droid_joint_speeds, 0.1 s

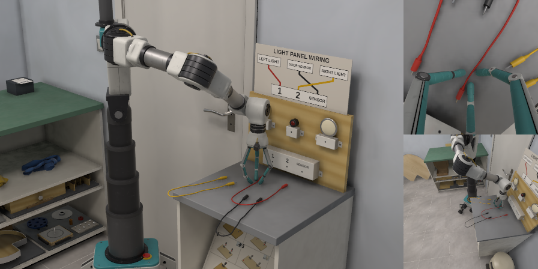R joints 89 52 -123 106 78 -58 -79, 522 -297 12, 0 0 -100, -72 69 0, 24, tips 0 -19 199, 16 9 199, -16 9 199. Torso joints 493. Base. Camera 101 -2185 927, 10 93 -35, 99 -11 0

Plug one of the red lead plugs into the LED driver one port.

[0.08, 0.00, 0.04, 0.05, 0.06, -0.09, 0.00, 0.85, 0.000, 0.000, 0.000, 0.000, 0.000, 0.000, 0.000, 0.000, 0.000, 0.000, 0.000, 0.000, 0.00]
